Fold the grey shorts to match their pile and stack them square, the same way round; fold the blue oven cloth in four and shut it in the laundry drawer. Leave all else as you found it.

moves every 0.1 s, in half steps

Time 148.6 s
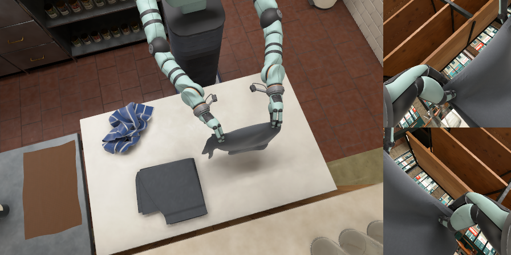C573 R521701299536562431529422445001t517536602i517550606m503548605e458702404 L572701313503562422498578562003t515468604i518452606m503453606e580698435

R498496506 L500494506
R498494508 L500494508
hold
hold
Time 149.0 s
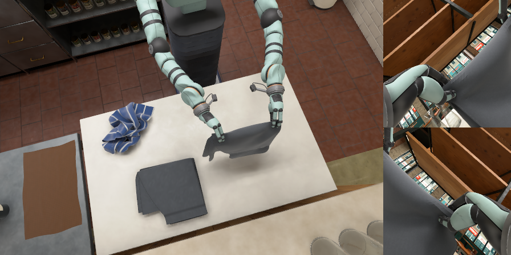C573 R521701300537562431529422445001t517536602i517550606m503548605e457702404 L572701313502562422498578562003t515468604i518452606m503453606e581699435

hold
hold
hold
hold
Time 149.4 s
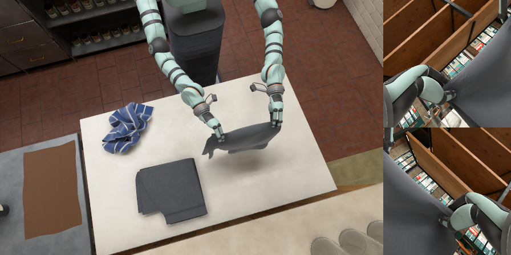C573 R521701300537562431529422445001t517536602i517550606m503548605e457702404 L572701313502562422498578562003t515468604i518452606m503453606e581699435

hold
hold
hold
hold
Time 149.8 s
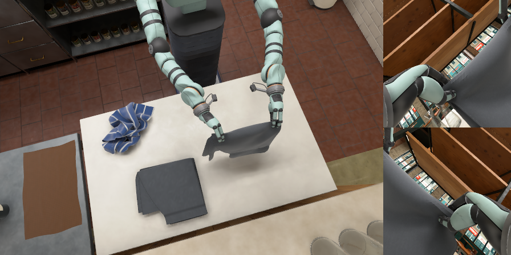C573 R521701300536562431529422445001t517536602i517550606m503548605e457702404 L572701313502562422498578562003t515468604i518452606m503453606e581699435

hold
hold
hold
hold
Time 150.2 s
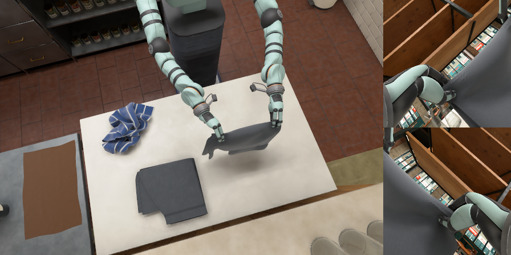C573 R521701300536562431529422445001t517536602i517550606m503548605e457702404 L572701313502562422498578562003t515468604i518452606m503453606e581699435

hold
hold
hold
hold
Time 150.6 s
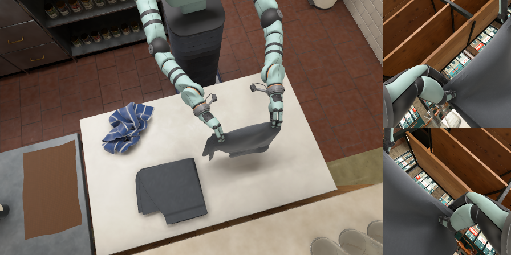C573 R521701300536562431529422445001t517536602i517550606m503548605e457702404 L572701313502562422498578562003t515468604i518452606m503453606e581699435

L499494504
R497488505 L499486504
R497480505 L498478506
R499478504498502499500 L498476506498498499500
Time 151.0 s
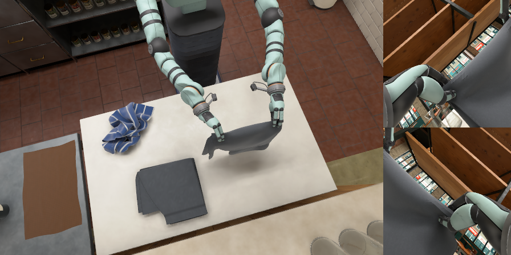C573 R520700299536563431529422445001t517536602i517550606m503548605e457702403 L572699313503562422498578562003t515468604i518452606m503453606e581698435

R499478504 L498478506
L498486506
R497490505 L499492504501500498500
hold
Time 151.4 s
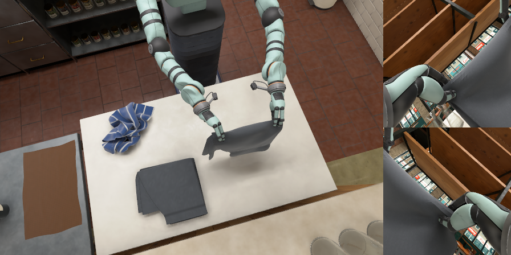C573 R521697299536562430529422445001t517536602i517550606m503548605e458701403 L572697313503562422497578562003t515468604i518452606m503453606e582697435

hold
R499496504
B501499500
B504495500
